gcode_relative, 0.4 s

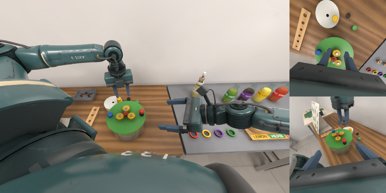R 342 114 1071, -19 87 -45, 98 22 1, 110. L 348 348 1039, 1 -1 -100, 74 -67 1, 42. Base. Head 34 46. Camera 96 46 1412, 58 39 -72, 56 -83 0

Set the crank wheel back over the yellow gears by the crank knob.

T1 G91 G1 X-0.5 Y-0.5 Z-0.4
T2 G91 G1 X24.1 Y54.4 Z-40.2 A0.3 B0.1 C-15.8 S41.9
